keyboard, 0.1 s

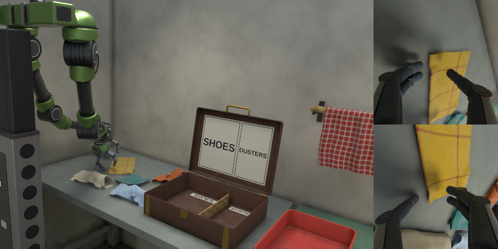R -426 708 1835, 47 88 3, 88 -47 7, 54, tips 0 -43 147, 12 29 147, -12 29 147. L -456 707 2066, 44 90 4, 89 -44 6, 46, tips 0 30 146, 12 -33 147, -12 -33 147. Base. Camera 1532, 1 23 97, 100 -5 0

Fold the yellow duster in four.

R> d9 r6 w2 e3 j2 x6 thumb 0 8 -1 L> a2 r7 s3 e4 j2 x3
